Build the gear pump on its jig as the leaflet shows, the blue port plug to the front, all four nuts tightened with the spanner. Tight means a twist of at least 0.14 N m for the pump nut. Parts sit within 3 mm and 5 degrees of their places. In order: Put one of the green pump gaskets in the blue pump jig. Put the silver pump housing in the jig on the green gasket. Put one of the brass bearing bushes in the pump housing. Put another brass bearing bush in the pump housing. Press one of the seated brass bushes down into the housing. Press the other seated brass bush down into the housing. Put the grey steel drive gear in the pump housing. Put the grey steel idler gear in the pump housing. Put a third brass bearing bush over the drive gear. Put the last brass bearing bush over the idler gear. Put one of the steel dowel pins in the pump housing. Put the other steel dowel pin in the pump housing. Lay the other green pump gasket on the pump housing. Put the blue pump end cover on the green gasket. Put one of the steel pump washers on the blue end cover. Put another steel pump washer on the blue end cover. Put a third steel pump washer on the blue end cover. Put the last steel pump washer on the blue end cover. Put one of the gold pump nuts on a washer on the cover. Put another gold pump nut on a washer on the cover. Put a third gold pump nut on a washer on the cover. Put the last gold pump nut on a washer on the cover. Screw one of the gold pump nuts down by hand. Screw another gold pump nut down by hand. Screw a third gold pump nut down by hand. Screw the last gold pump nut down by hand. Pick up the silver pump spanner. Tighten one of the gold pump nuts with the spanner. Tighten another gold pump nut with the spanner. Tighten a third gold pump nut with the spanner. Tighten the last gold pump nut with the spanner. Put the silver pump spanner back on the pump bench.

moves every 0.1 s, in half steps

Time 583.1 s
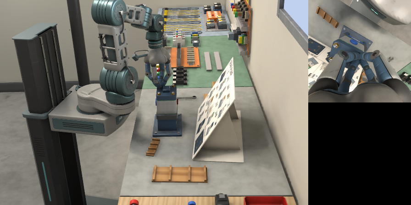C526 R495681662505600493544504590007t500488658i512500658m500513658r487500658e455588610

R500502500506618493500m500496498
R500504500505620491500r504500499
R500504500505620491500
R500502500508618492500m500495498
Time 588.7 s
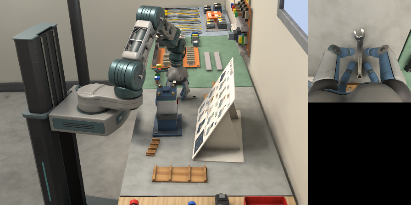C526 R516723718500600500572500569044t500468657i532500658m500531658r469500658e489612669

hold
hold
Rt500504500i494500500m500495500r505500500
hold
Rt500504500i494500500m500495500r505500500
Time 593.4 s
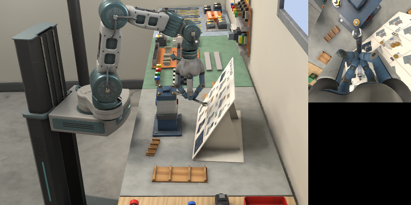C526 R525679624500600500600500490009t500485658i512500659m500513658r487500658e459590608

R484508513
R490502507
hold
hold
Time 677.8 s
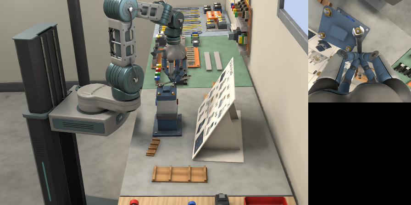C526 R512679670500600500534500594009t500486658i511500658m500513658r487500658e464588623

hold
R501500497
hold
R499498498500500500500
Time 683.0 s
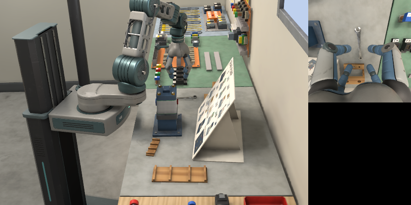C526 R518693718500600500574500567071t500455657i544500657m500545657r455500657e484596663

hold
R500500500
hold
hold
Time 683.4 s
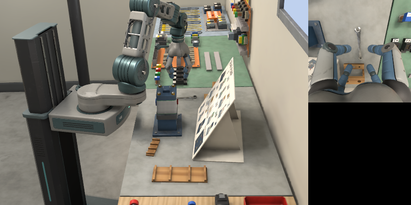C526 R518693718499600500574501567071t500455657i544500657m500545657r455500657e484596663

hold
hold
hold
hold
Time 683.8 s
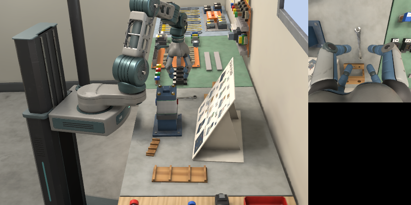C526 R518693718499600500574501567071t500455657i544500657m500545657r455500657e484596663

done
